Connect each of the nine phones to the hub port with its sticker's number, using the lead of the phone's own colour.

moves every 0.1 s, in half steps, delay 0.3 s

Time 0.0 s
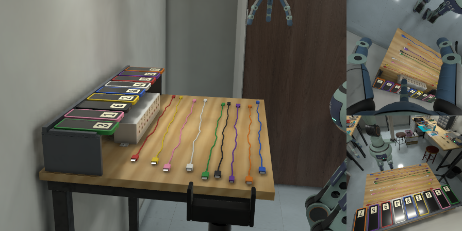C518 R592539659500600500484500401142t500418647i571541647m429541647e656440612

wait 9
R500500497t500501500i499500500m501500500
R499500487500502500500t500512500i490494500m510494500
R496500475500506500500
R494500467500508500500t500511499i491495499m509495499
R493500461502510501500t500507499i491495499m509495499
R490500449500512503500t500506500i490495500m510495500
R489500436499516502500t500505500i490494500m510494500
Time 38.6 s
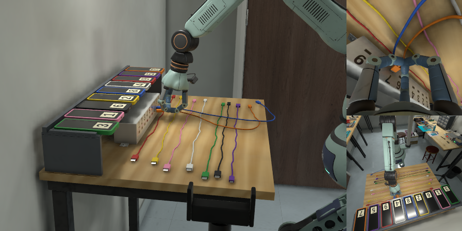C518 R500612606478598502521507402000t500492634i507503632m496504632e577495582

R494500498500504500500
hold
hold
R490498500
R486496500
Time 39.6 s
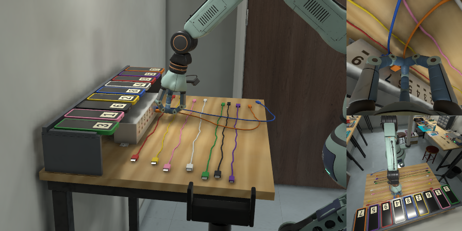C518 R499612604478597505506507400000t500492634i507504632m496505632e576495580

hold
hold
R492498501t500516487i482490483m517488482
R499498502t500507492i491495491m508493490
R502498501t500496497i502501498m495500498
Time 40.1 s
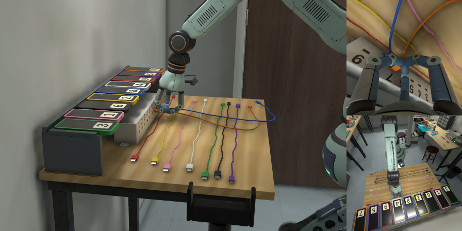C518 R498612604478597505506507400000t500492634i507504632m496505632e575496580

R500498500t500492499i507504501m491503500
R500496500t500492500i508505502m489503501
R503492500m492503502
R507486500t500499500i502502501m497501501
R508478499
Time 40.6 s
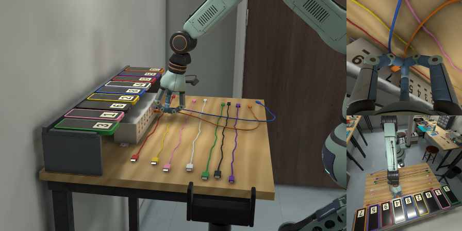C518 R498612604478597505506507400004t500489632i509504631m493505631e576495580

R512474496i499500500
R518472498500502500500
R527472504498506499500
R535470510498514499500
R540474516498524499500
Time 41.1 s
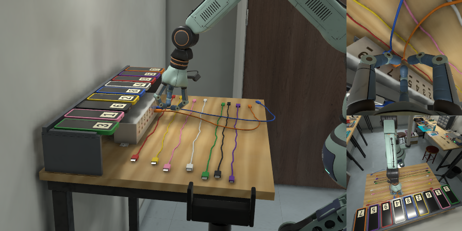C518 R500607604478597505507507400016t500485632i514508633m486507633e579492579

R545480522497532498500
R546484525497536498500
R545488527497538498500
R543492526497538498500
R542494524497536498500
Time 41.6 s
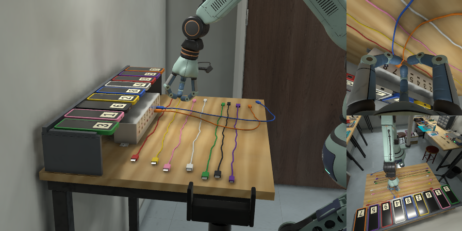C518 R510600607479598507489505401015t500485632i513508633m486507633e587485578

R540496526495536497500
R539496525494536498500
R539496525496538499500
R539496525497538498500
R538494527497538498500
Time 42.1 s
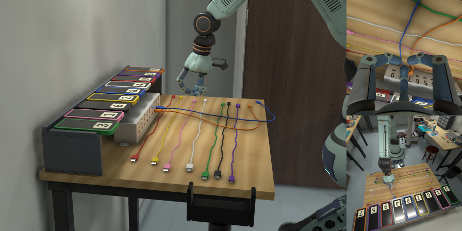C518 R522598615484598510455502411015t500485632i513508633m486507633e593481579

R537496524497536498500
R539496525497536498500
R537496524497536498500
R537496524497536498500
R539496525497538498500
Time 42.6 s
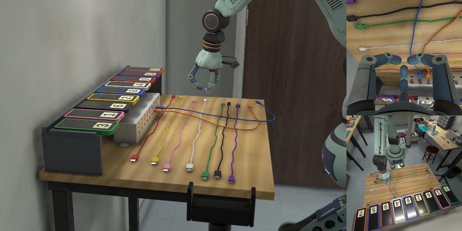C518 R533597622489599511427499432015t500485632i513508633m486507633e597478580

R539496525497538498500
R539496525496536499500
R539496525496536499500
R542496527497536498500
R544498528497536498500
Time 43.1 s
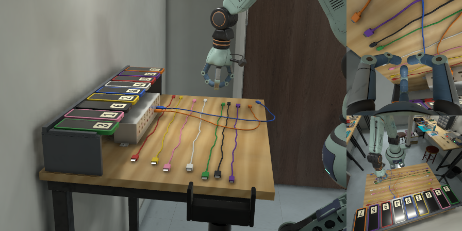C518 R544596628494599510407499462015t500485632i513508633m486507633e600477582

R544498528497536498500
R542500530497536498500
R542502530497532498500
R537510524497524498500
R527518517498516499500
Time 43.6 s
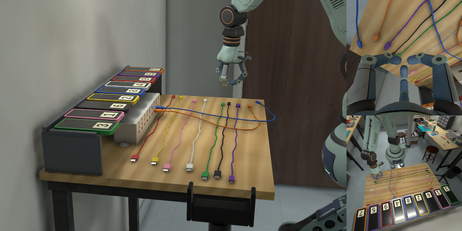C518 R555595636498600508400499496015t500485632i513508633m486507633e604476584

R513514509
R505504503
hold
hold
R499518494
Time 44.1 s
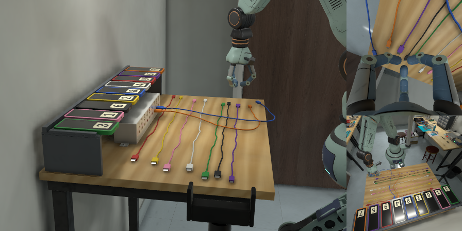C518 R564597642501600505401500516015t500485632i513508633m486507633e604477588

R498538489
R496550488
R496552488
R498548489
R499544492
R498536496
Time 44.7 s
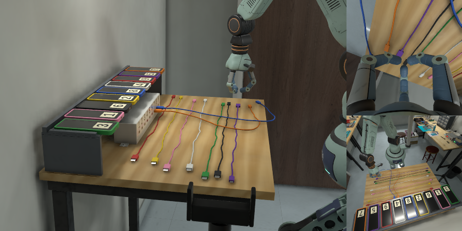C518 R564604640501600506401500516015t500485632i513508633m486507633e602479590

R498530499
R500524500
R500520500
R500516500
R500512500
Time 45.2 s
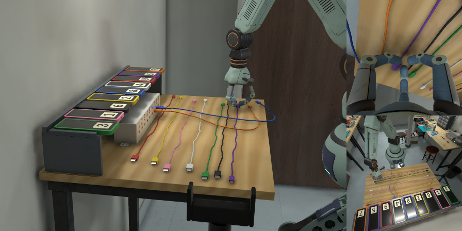C518 R563616638501600506401500516015t500485632i513508633m486507633e596483594

R500506500
hold
hold
Rt500504500i497498501m505498500
hold
